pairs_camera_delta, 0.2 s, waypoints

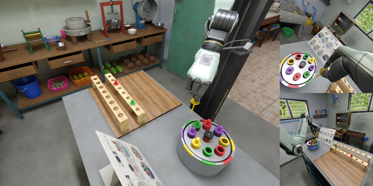R 221 12 533, 0 75 66, -57 54 -62, 0, tips 19 44 148, 21 71 150, 8 54 76, -13 52 67. Camera 648, 0 -76 -65

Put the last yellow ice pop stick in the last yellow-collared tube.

position x=+42 y=+23 z=-24 rotation rx=-0.5 ry=-0.8 rz=-1.3 thumb thumb_x=+1 thumb_y=+9 thumb_z=-3 index index_x=+1 index_y=-8 index_z=-3 middle middle_x=+0 middle_y=+0 middle_z=+0 ring ring_x=+0 ring_y=+0 ring_z=+0
